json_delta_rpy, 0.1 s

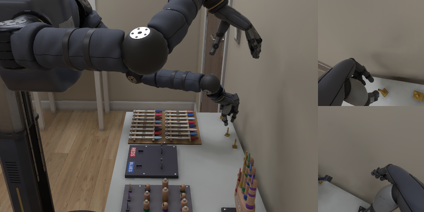R 608 -51 425, 0 0 -100, 100 0 0, 96, tips 15 -12 123, 21 106 124, 4 106 125, -13 107 122, -28 104 102. L 666 194 62, 5 5 -100, -73 -68 -7, 11, tips 15 -29 124, 16 -65 125, 6 -44 74, -10 -40 66, -21 -39 59. Camera 449 -951 699, -5 89 -45, 100 6 0

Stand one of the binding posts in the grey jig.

{}
